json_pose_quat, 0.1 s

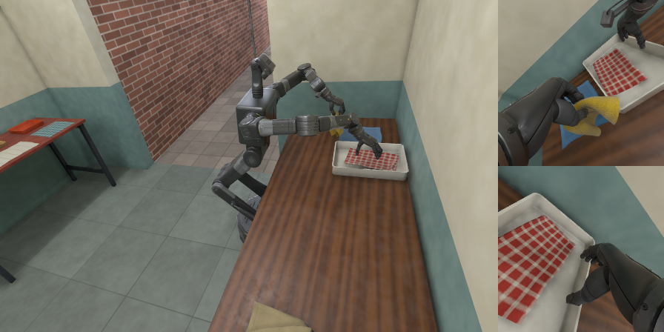R 625 -78 113, -1 -6 -100, 100 -7 0, 86, tips 15 -4 124, 21 97 125, 4 97 125, -12 98 121, -27 96 107. L 449 183 208, 9 -4 -99, -99 9 -10, 6, tips 16 -39 124, 21 -60 125, 4 -59 125, -12 -54 122, -27 -56 109. Base. Camera 503 -1388 986, -33 75 -58, 94 31 -13
{"right": {"position": [0.625, -0.078, 0.113], "rotation": [0.018, 0.730, 0.682, -0.022], "gripper": 0.086, "thumb": [0.015, -0.004, 0.124], "index": [0.021, 0.097, 0.125], "middle": [0.004, 0.097, 0.125], "ring": [-0.012, 0.098, 0.121], "little": [-0.027, 0.096, 0.107]}, "left": {"position": [0.449, 0.183, 0.208], "rotation": [0.020, -0.673, 0.738, -0.047], "gripper": 0.006, "thumb": [0.016, -0.039, 0.124], "index": [0.021, -0.060, 0.125], "middle": [0.004, -0.059, 0.125], "ring": [-0.012, -0.054, 0.122], "little": [-0.027, -0.056, 0.109]}, "base": [0.000, 0.000, 0.000]}

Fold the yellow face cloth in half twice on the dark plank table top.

{"right": {"position": [0.627, -0.075, 0.113], "rotation": [0.018, 0.732, 0.681, -0.023], "thumb": [0.015, -0.003, 0.124], "ring": [-0.012, 0.097, 0.121], "little": [-0.028, 0.098, 0.105]}, "left": {"position": [0.447, 0.186, 0.208], "rotation": [0.016, -0.679, 0.733, -0.045], "gripper": 0.000, "thumb": [0.017, -0.054, 0.118], "index": [0.021, -0.052, 0.122], "middle": [0.005, -0.054, 0.123], "ring": [-0.012, -0.054, 0.121]}}
